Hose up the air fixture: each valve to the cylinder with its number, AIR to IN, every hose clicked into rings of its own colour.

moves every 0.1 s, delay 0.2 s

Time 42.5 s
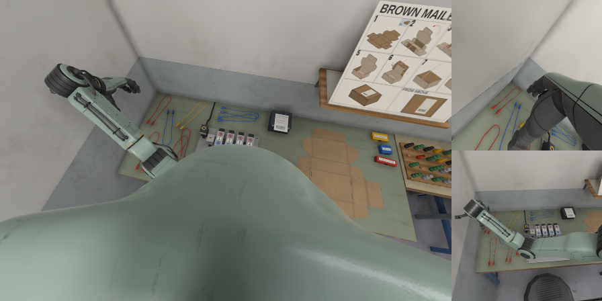C566 R392641371500600500511500599115t519487648i527625649m505626650r484626645e447632296 E507567

hold
E500490
E500466
E500439
E500424
E500431
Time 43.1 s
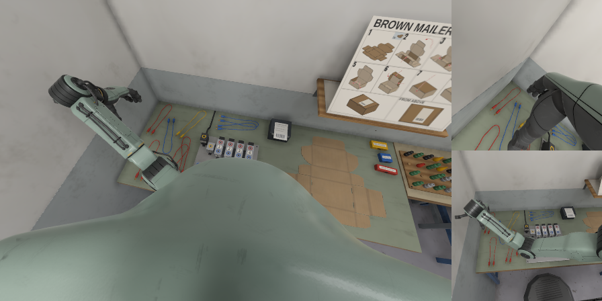C562 R392642370500600500511500599115t519487648i527625649m505626650r484626645e447634294 E507562

hold
hold
hold
hold
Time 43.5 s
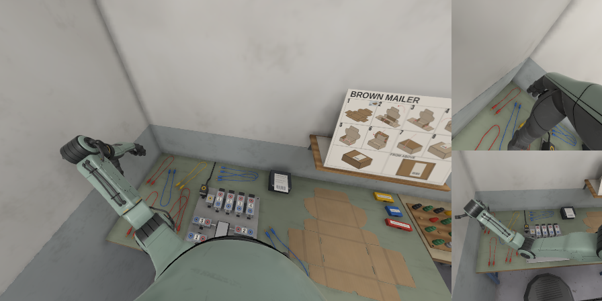C546 R391646365500600500511500599115t519487648i527625649m505626650r484626645e447638290 E507547

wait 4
Ri498500500m500489500r500496501
Ri496500500m500459491r500473498
Ri494500499m501436465r501433476
Ri494500499m503445447r502432446
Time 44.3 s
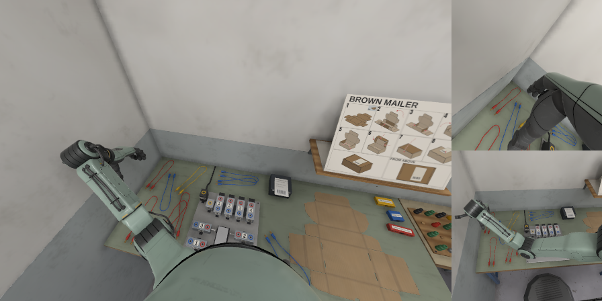C546 R391646365500600500511500599115t519487648i527625649m505623650r484625646e447638290 E507546

Ri497501500m501473458r503459441
Ri498501500m501493481r502490462
Rm501498492r501501487
Rm500499494r500500496
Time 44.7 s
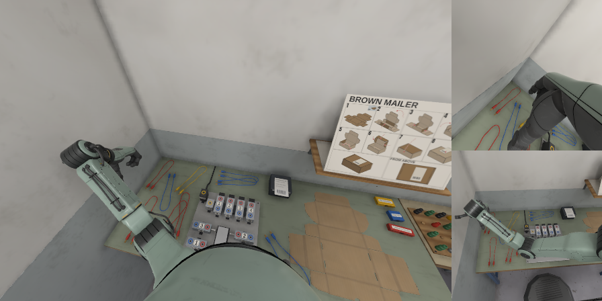C546 R391646365500600500511500599084t519487647i520625648m507554599r486549595e447638290 E507546

R502502501500499500500t500502501i500498501m500500495
R506509502499496500500t500506501i500495501
R512516504499492500500t500509501i500491501r500500499
R518524507499487501500t500511501i499491501
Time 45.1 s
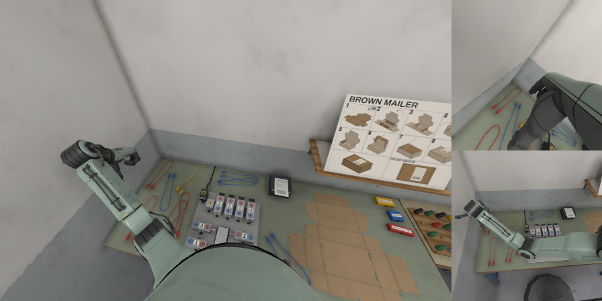C546 R391647365500600500511500599083t519487647i520625648m508552591r487549581e448638290 E507546

R523530509498484501500t500509500i500491499
R526534509498483501500t500506500i500491499
R527536509498482501500t500503498i500491499
R528538508498482501500t500503498i500491495
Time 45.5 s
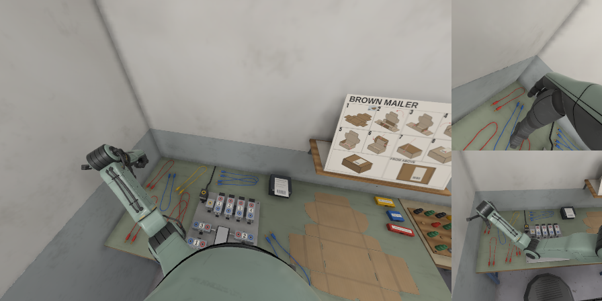C546 R399657368500600498492502600064t520499651i520611650m508553590r486548580e458645289 E507546

R528537507499482502500t500506500i500490490
R528537507499482502500t500508499i501490485
R528536507499482502500t500509495i502491486
R528537506500482502500t500511487i502491492
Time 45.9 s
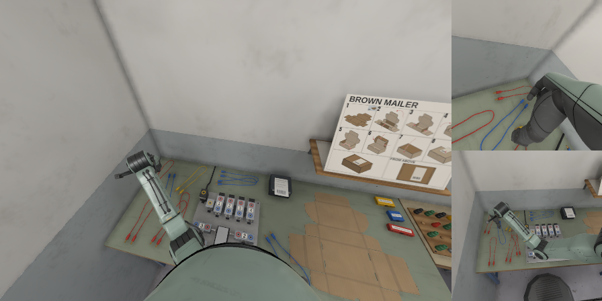C546 R411674372500600495465505593051t520505649i520597644m508553590r486548580e472654287 E507546

R528537505500483502500t502511482i502491497
R529537504500484503500t502509486i501494499
R528535504501484503500t501508493i500495500
R524531503501486502500t500509498i500497500
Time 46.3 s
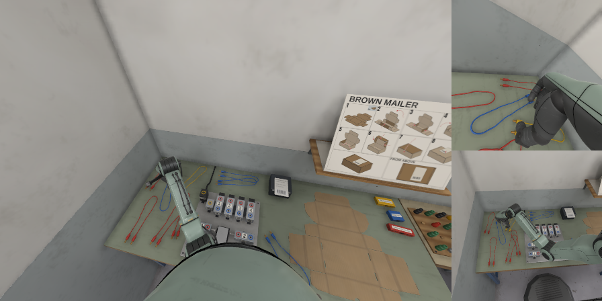C546 R423690374499600494440504580030t521520636i522585631m508553590r486548580e483658284 E507546

R520525503501489502500t500508499
R515519502501492501500t500501500i500498499
R510513501501494501500t501502498i502492497m500500498r500500498
R504506500t500499500i500499500m500499500r501500500
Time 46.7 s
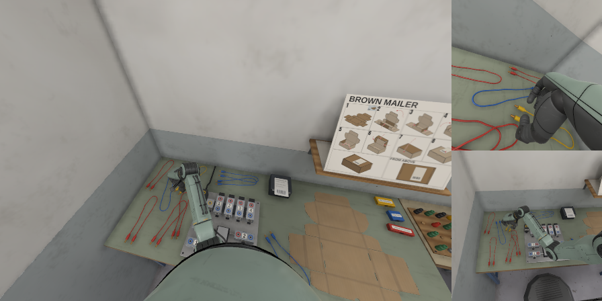C546 R434704376496600494424501565017t522531629i523580631m508553590r486548580e490660283 E507546

Rt500503500m500500501r500500501
Rm500500501r500500501
Ri500502500
R499502499498500500500i500501500
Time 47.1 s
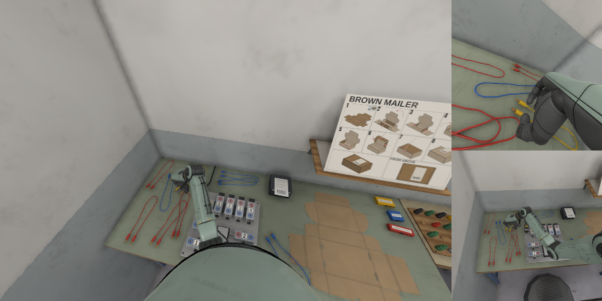C546 R436707376495600495421499561014t522532629i523578630m508552589r487548579e492660283 E507546

R494507495495499503500
R488513491492499506500
R483518487489499508500
R481519485488499509500
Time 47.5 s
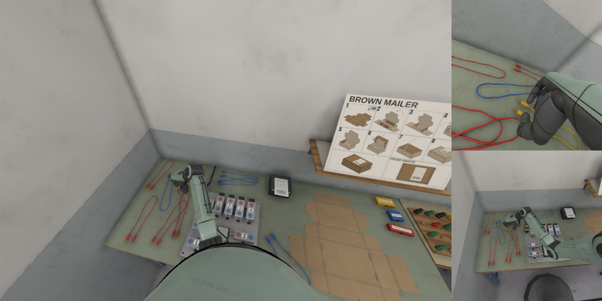C546 R435709375494599491420500560013t522534629i523579630m508552590r487548580e491659284 E507546

R485516487490499508500
R491513491493499505500
R497512497
R500512501
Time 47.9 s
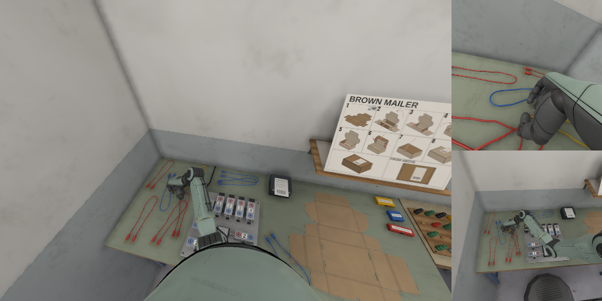C546 R427717368482595475419501559013t522534629i523579630m508552590r487548580e491658287 E507546

R503511504
R504508505
R505505507500500501500
R507502509
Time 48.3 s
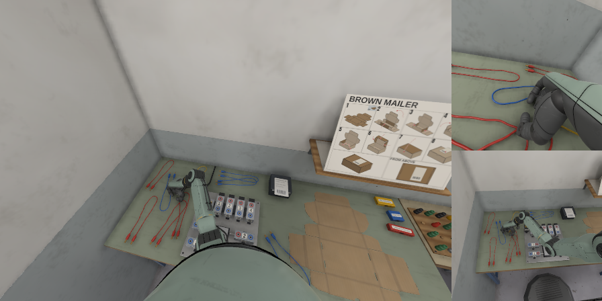C546 R426721368481594472419501558013t522534629i523579630m508552590r487548580e490657289 E507546

R510502513
R512501516t500499500
R513500517
R511501515
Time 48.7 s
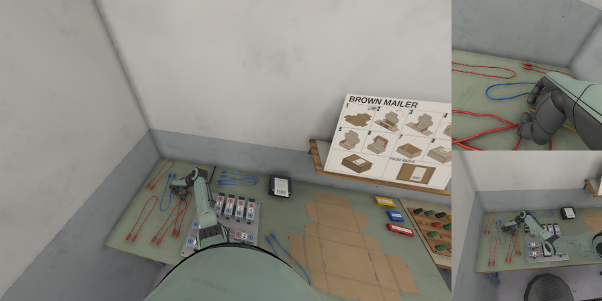C546 R430723373480594472419500558013t522534629i523579630m508552590r487548580e491655293 E507546

R507503510
R503505504
R502505501
hold
